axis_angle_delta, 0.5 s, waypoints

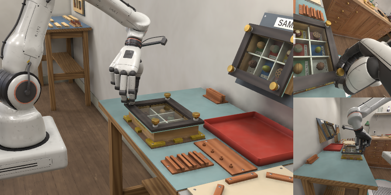R 472 84 91, -1 2 -100, -62 -78 -1, 31, tips 22 40 176, 34 93 178, 8 92 177, -14 58 86, -31 56 78. Base. Camera 14 -1145 555, 37 87 -33, 92 -39 1

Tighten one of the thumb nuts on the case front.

position: -0.3 0.0 0.2; rotation: -0.01 -0.01 1.00 62.3; gripper: 3.1; thumb: 0.0 0.0 0.0; index: 0.0 0.0 0.0; middle: 0.1 0.1 0.1; ring: 0.0 -0.1 0.7; little: 0.1 -0.1 0.6
base: 0.0 0.0 0.0
